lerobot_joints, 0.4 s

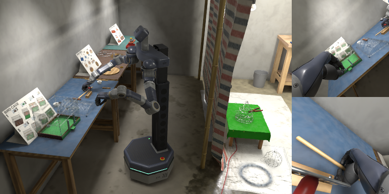R joints 74 71 -107 83 34 -55 73, 512 -455 -4, 0 0 -100, 77 -64 0, 6, tips 17 31 106, 18 62 108, 6 43 75, -10 40 66, -22 39 60. L joints 71 57 -46 91 91 -79 -38, 515 320 258, 31 -28 -91, -67 61 -42, 0, tips 15 -44 124, 21 -54 126, 3 -50 125, -13 -51 121, -28 -53 109. Torso joints 587. Base. Camera 801 2025 1185, -32 -83 -46, -93 36 -1
{"right_j1.pos": 73.6, "right_j2.pos": 70.7, "right_j3.pos": -107.3, "right_j4.pos": 83.3, "right_j5.pos": 34.3, "right_j6.pos": -54.5, "right_j7.pos": 72.9, "right_grip.pos": 7, "right_thumb_x.pos": 17.2, "right_thumb_y.pos": 31.1, "right_thumb_z.pos": 106.1, "right_index_x.pos": 17.9, "right_index_y.pos": 61.9, "right_index_z.pos": 107.7, "right_middle_x.pos": 6.1, "right_middle_y.pos": 43.2, "right_middle_z.pos": 74.6, "right_ring_x.pos": -9.8, "right_ring_y.pos": 40.4, "right_ring_z.pos": 65.9, "right_little_x.pos": -21.7, "right_little_y.pos": 38.7, "right_little_z.pos": 60.0, "left_j1.pos": 70.8, "left_j2.pos": 56.9, "left_j3.pos": -46.4, "left_j4.pos": 91.4, "left_j5.pos": 91.3, "left_j6.pos": -79.1, "left_j7.pos": -38.4, "left_grip.pos": 0, "left_thumb_x.pos": 15.1, "left_thumb_y.pos": -43.8, "left_thumb_z.pos": 124.0, "left_index_x.pos": 20.9, "left_index_y.pos": -54.2, "left_index_z.pos": 125.5, "left_middle_x.pos": 3.5, "left_middle_y.pos": -49.6, "left_middle_z.pos": 125.2, "left_ring_x.pos": -12.6, "left_ring_y.pos": -50.6, "left_ring_z.pos": 121.3, "left_little_x.pos": -28.0, "left_little_y.pos": -52.7, "left_little_z.pos": 108.7, "t1.pos": 586.5, "forward.pos": 0.0, "left.pos": 0.0, "turn_left.pos": 0.0}

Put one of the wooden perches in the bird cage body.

{"right_j1.pos": 73.7, "right_j2.pos": 70.7, "right_j3.pos": -107.3, "right_j4.pos": 83.3, "right_j5.pos": 34.3, "right_j6.pos": -54.5, "right_j7.pos": 72.9, "right_grip.pos": 0, "right_thumb_x.pos": 17.6, "right_thumb_y.pos": 35.2, "right_thumb_z.pos": 106.2, "right_index_x.pos": 18.7, "right_index_y.pos": 53.9, "right_index_z.pos": 107.9, "right_middle_x.pos": 6.0, "right_middle_y.pos": 43.5, "right_middle_z.pos": 74.7, "right_ring_x.pos": -9.8, "right_ring_y.pos": 40.1, "right_ring_z.pos": 66.5, "right_little_x.pos": -21.0, "right_little_y.pos": 38.7, "right_little_z.pos": 59.7, "left_j1.pos": 70.8, "left_j2.pos": 56.9, "left_j3.pos": -46.4, "left_j4.pos": 91.4, "left_j5.pos": 91.3, "left_j6.pos": -79.1, "left_j7.pos": -38.4, "left_grip.pos": 0, "left_thumb_x.pos": 15.8, "left_thumb_y.pos": -47.3, "left_thumb_z.pos": 123.6, "left_index_x.pos": 20.6, "left_index_y.pos": -51.8, "left_index_z.pos": 124.7, "left_middle_x.pos": 3.8, "left_middle_y.pos": -48.6, "left_middle_z.pos": 124.1, "left_ring_x.pos": -12.6, "left_ring_y.pos": -50.6, "left_ring_z.pos": 121.3, "left_little_x.pos": -27.9, "left_little_y.pos": -52.6, "left_little_z.pos": 108.7, "t1.pos": 586.6, "forward.pos": 0.1, "left.pos": -0.1, "turn_left.pos": 0.0}
